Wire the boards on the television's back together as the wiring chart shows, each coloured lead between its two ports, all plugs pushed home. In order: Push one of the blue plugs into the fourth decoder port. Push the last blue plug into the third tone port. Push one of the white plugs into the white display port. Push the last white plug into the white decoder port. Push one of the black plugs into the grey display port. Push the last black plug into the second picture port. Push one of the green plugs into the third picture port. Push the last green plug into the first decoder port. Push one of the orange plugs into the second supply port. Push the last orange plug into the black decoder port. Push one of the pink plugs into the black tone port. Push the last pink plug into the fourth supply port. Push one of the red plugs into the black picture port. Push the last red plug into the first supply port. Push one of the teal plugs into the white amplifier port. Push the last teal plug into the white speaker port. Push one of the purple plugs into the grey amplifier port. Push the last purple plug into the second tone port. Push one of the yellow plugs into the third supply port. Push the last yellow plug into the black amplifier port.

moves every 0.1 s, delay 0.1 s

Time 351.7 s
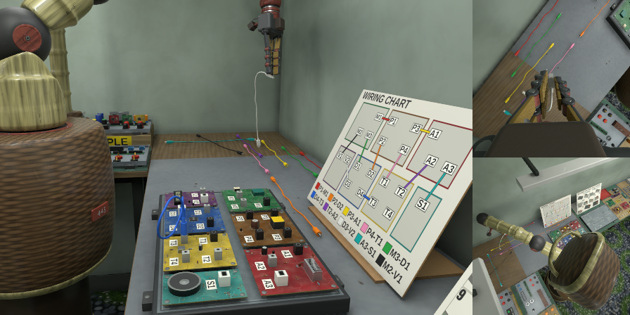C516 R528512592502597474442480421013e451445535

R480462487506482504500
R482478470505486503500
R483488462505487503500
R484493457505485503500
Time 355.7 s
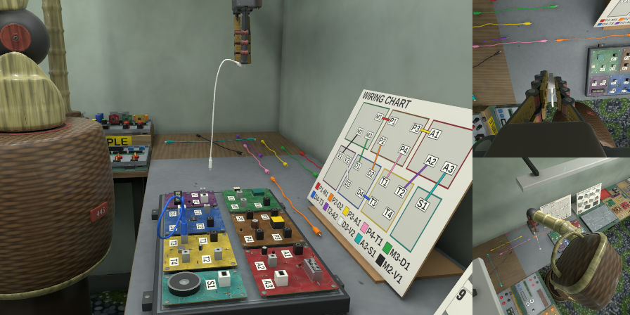C516 R503505528501600499514499401013e414399483

hold
hold
hold
hold
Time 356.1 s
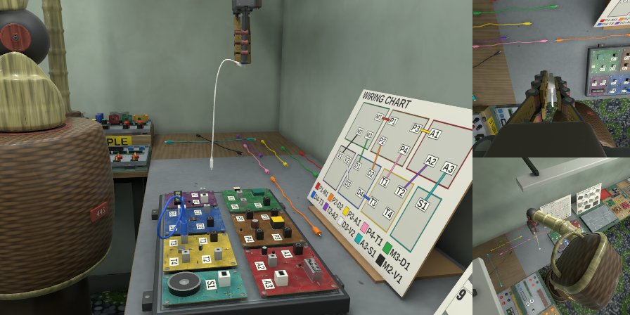C516 R503505528501600499514499401013e414399483

hold
hold
hold
hold
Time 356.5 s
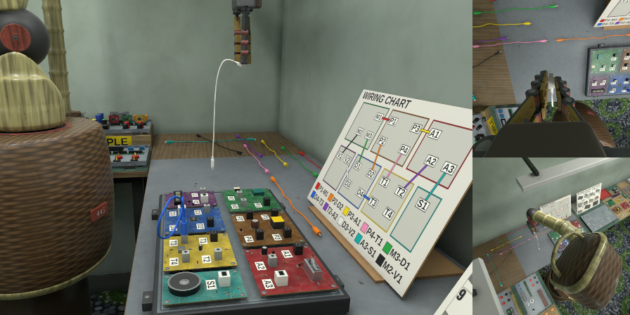C516 R503505528501600499514499401013e414399483

hold
hold
hold
hold
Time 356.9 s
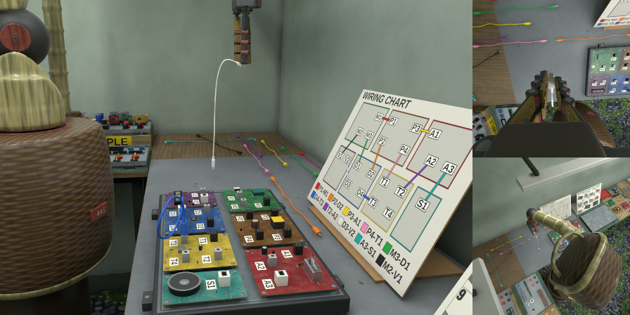C516 R503505528501600499514499401013e414399483

hold
hold
hold
hold
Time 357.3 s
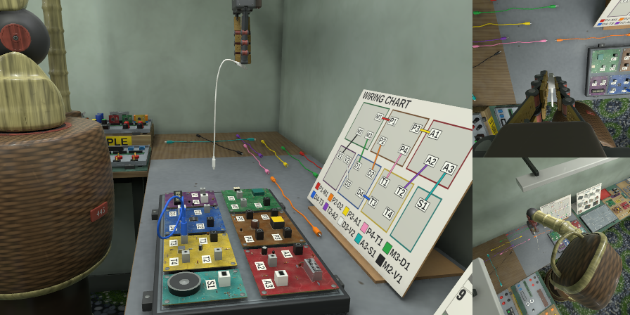C516 R503505528501600499514499401013e414399483

hold
hold
hold
R502502506
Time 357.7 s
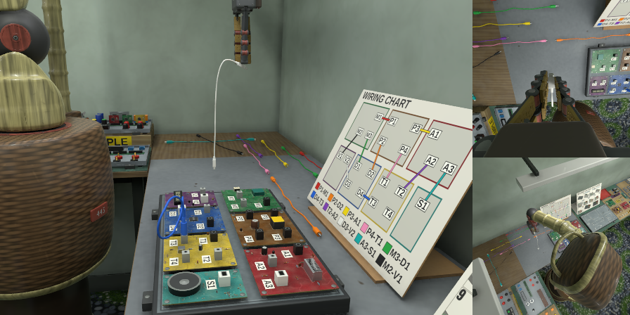C516 R503505528501600499514499401013e414399483

R507506513
R511511519
R512513517
R507514501
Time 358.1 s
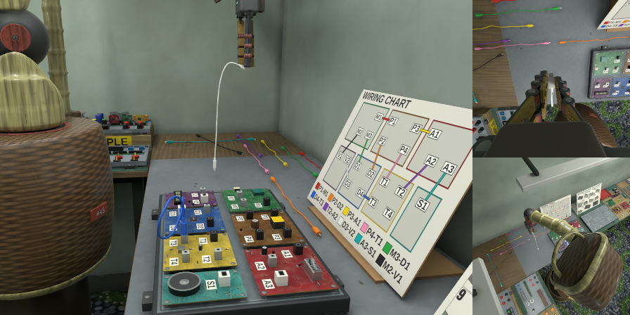C516 R507508533501600499514499401013e419401487

R501514482
R496515467
R492517460500500501500
R489522457497500505500
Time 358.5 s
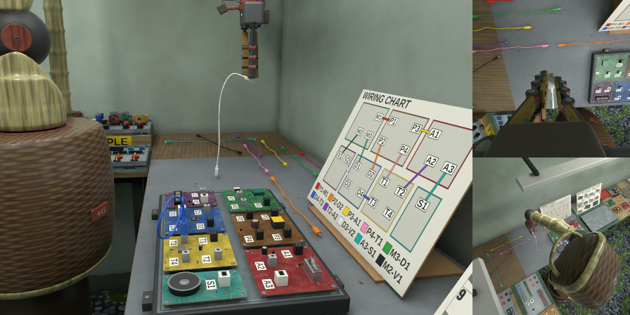C516 R509515528501600500514500401013e421403486

R488526456493500510500
R487529455491500516500
R485529454490500520500
R485528454490500523500
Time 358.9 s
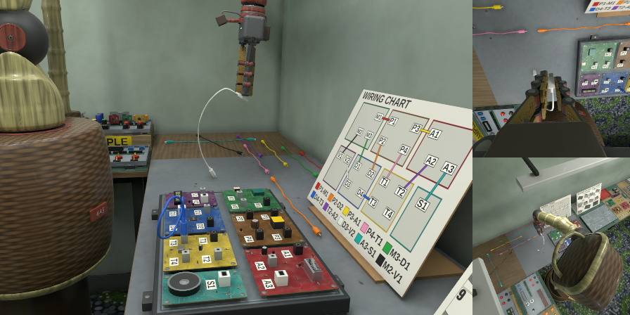C516 R504527509487599493515495401013e427406483

R484527455491500526500
R485527455493501527500
R485528455495501527500
R484528454497502527500
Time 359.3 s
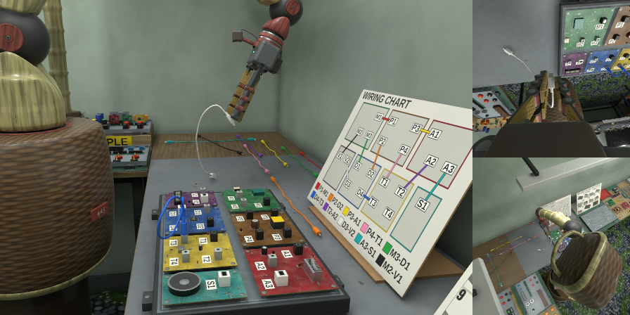C516 R498539490452586482517489402013e447418482

R483528454499502526500
R483529453501502524500
R483530454501502521500
R486531463501502515500
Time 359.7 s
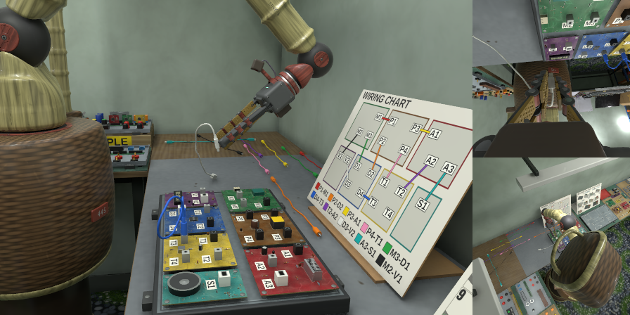C516 R492552470422561484517495402013e467438474

R489531473501501509500
R492526484
R495520492
R498510497
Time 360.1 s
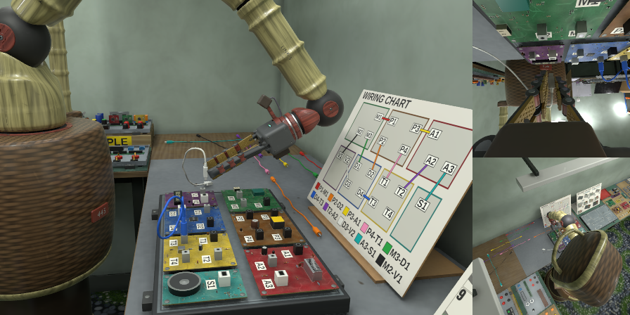C516 R487565457413547487515500401013e476454466

hold
R499499499500500500500
hold
hold
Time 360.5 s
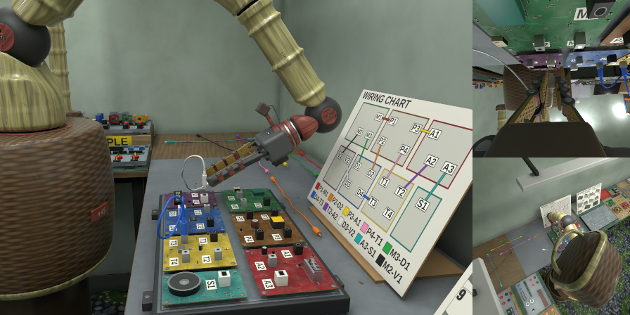C516 R487568457413548486515499401013e477456466

hold
hold
hold
hold
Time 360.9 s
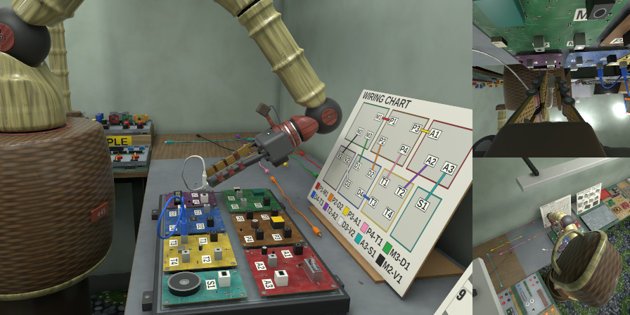C516 R487568457413548486515499401013e477456466

hold
R499501499500499499500
R498503499
R497504499500500499500
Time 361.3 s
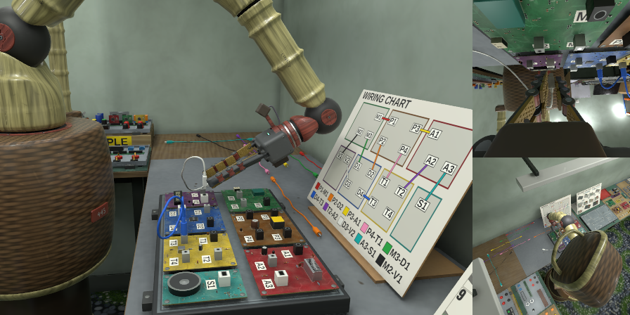C516 R487569456414548486516499401013e477456466

R498504499500500498500
R499504499
R499503499
R498503500
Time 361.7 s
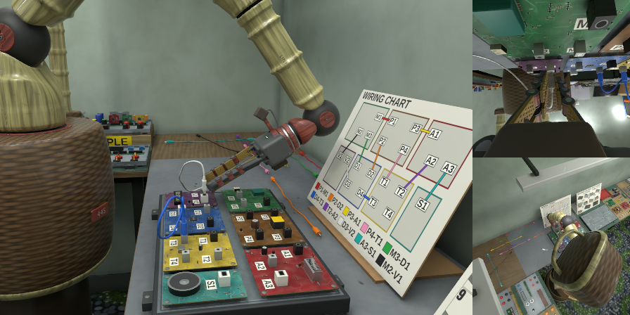C516 R487572456414550486516499401013e477457466

R499503500
R499503499
R499504499
R498505499
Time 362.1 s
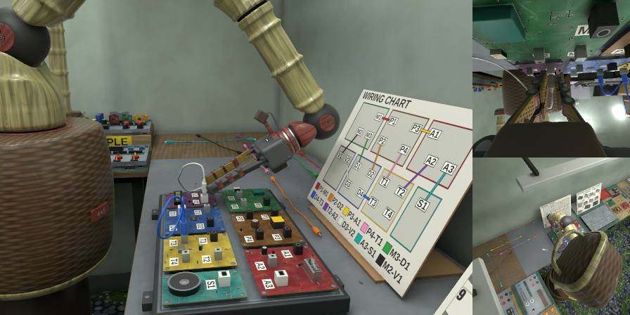C516 R487573456414549486516499401013e477458466

R498506499
R498507499
R498506500
hold
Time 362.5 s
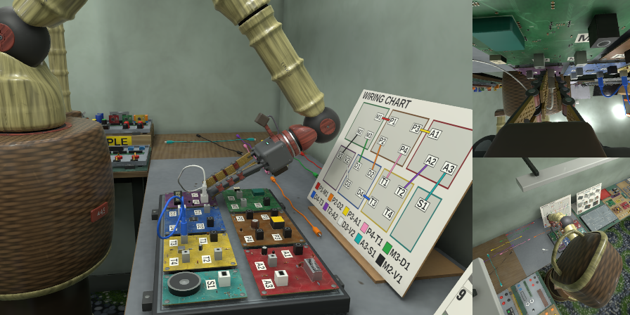C516 R487574456414548485516499401013e478460466

hold
R498501499
R499499499501500498511
hold
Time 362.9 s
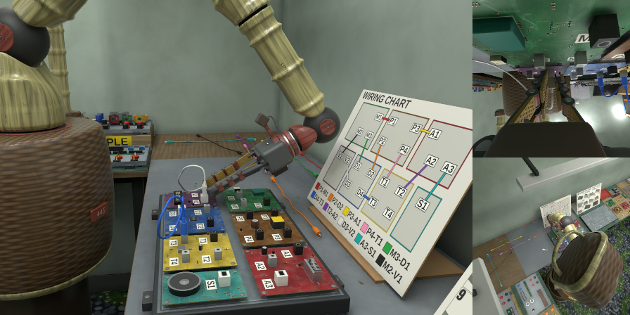C516 R487574456414549485516499401013e478460467

R499499499500500499500
hold
hold
hold
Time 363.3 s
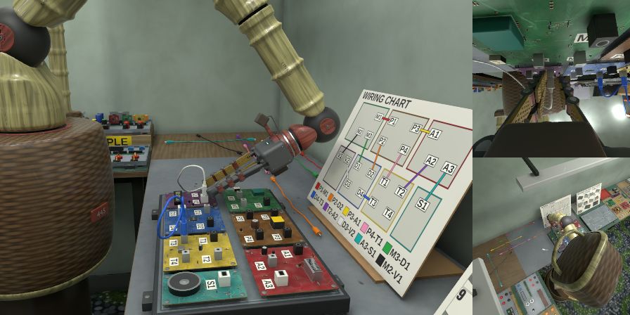C516 R487574456414549485516499401023e478460466

R500498500
R506493501
R513486503
R518475506
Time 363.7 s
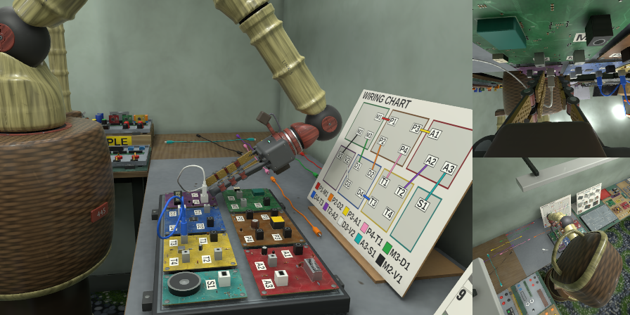C516 R489573457414549485516499401024e478459467

R518466509502500499500
R509462512510500498500
R499464514520501497500
R492473515527501496500
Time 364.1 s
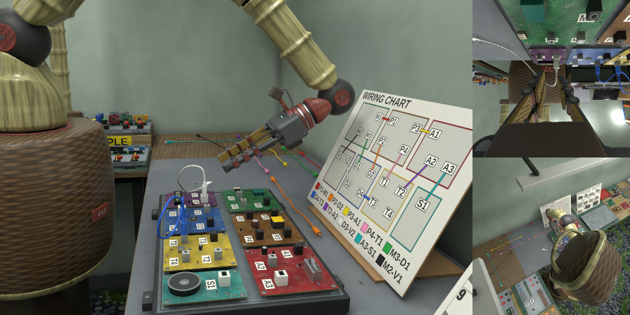C516 R495559462415552491516508402024e476452468

R491482515531502494500
R490489515532502491500
R491492516532502489500
R489494517531503486500
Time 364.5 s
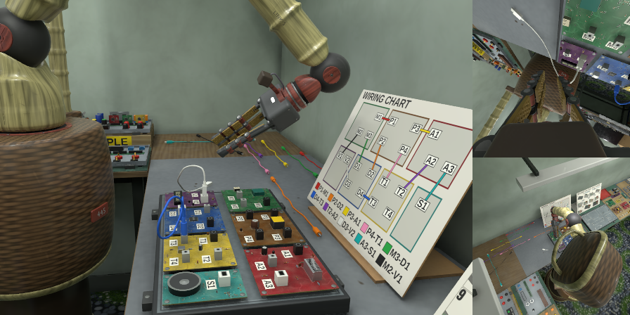C516 R492552468422560518518549415024e469440462

R489496516530503484500
R489498516528503481500
R489500517526504478500
R487501518523504475500
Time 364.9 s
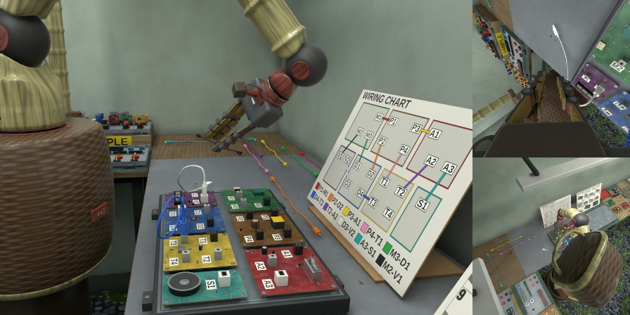C516 R487551476439563548532574441024e460431455

R486503519519504473500
R486507520514504470500
R486511520510504468500
R486516520503504468500
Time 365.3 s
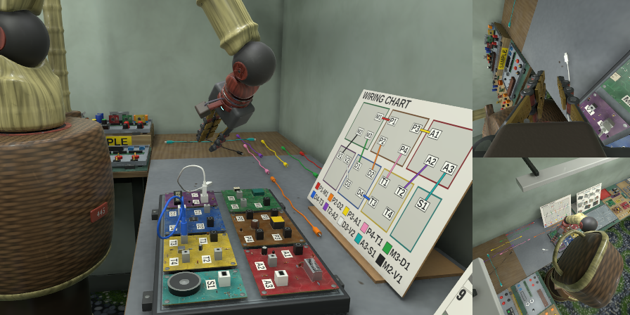C516 R482554485470568567560568458024e445422452

R488522519497503468500
R489529520490501470500
R491533521484500475500
R494535520485499483500
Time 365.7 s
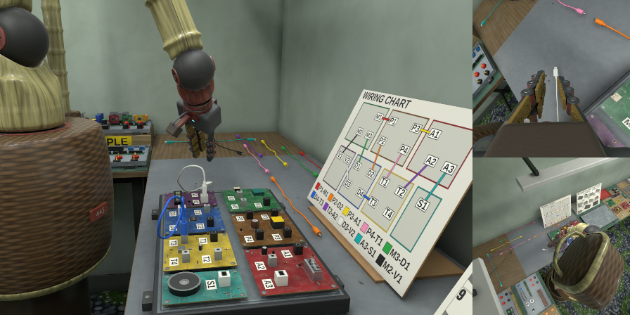C516 R478565495505578562582532453024e428418458

R497533518489499490500
R500528514493499495500
R501520510497500498500
R499510505
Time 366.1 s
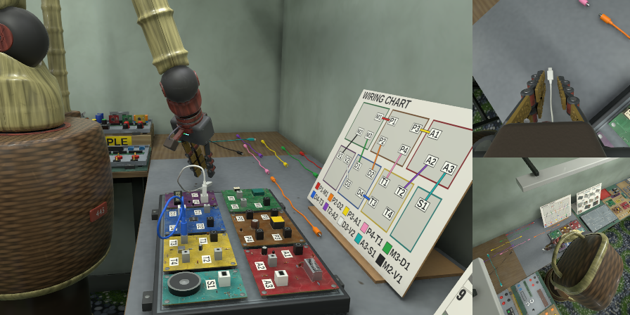C516 R477579502514585551587514452024e424423466

R498502501
hold
hold
hold
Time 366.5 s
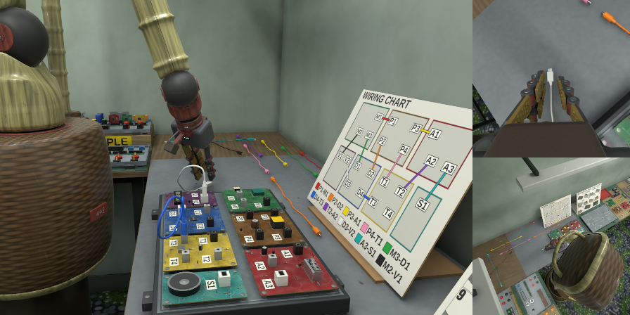C516 R477580503515585550586514451024e424426467

hold
R499499500
R499499500
R499499500
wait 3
R499500501500499500500
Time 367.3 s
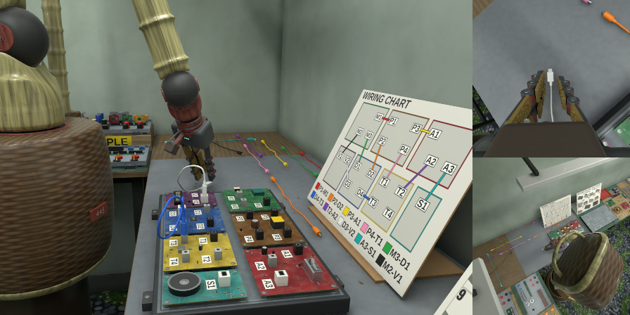C516 R478581504515585550586514451024e425426467

R499502502
R499503502
R499503502499500500500
R498503501
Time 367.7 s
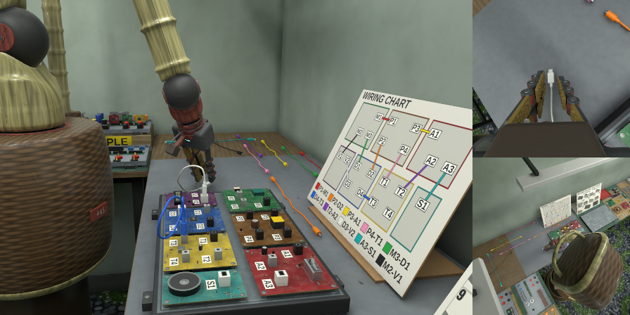C516 R478582504514585550587514452024e425427468

R498502501
R499502501
R500503501
R500503501
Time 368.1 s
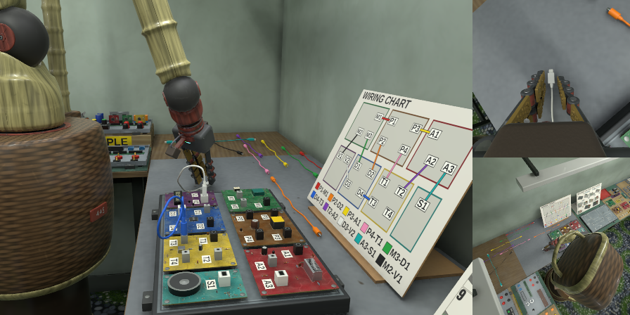C516 R478584505514586550587514452024e426428469

R500502502
R500501503
R500501503
R500501502
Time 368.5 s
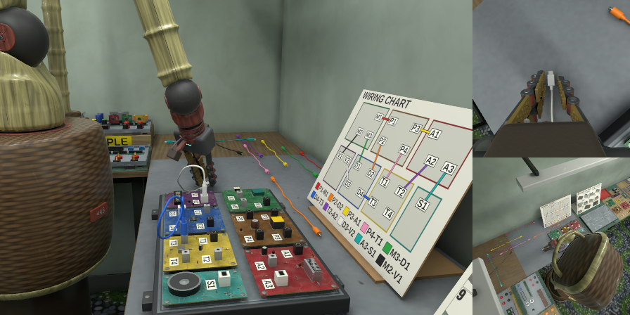C516 R478586507514586550587514452024e427430469

R500501502
R499498499
hold
hold
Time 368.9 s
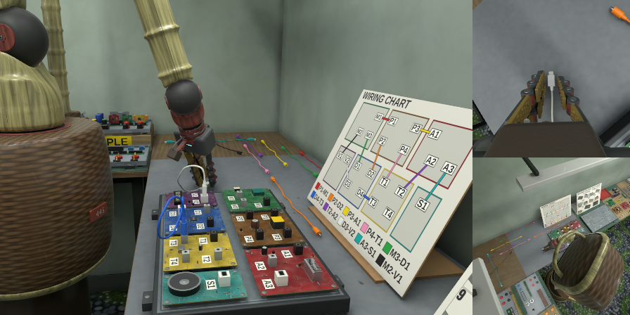C516 R478586507514586549587514452024e428430470

hold
hold
hold
R499500499500500500476
R499501499
